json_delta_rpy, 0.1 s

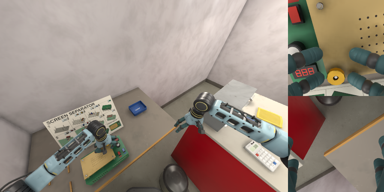R 418 -257 255, 0 0 -100, 0 100 0, 112, tips 19 -66 131, 19 66 131, -19 66 131, -19 -66 131. L 365 234 96, -8 -4 -100, -42 91 0, 29, tips 18 22 109, 19 -23 109, -19 -23 109, -19 23 109. Base. Head 0 43. Camera 136 0 776, 73 0 -68, 0 -100 0

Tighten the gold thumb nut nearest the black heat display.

{"left": {"position": {"x": 3.1, "y": -2.2, "z": 0.0}, "rotation": {"roll": 0.0, "pitch": 0.1, "yaw": 11.4}}}
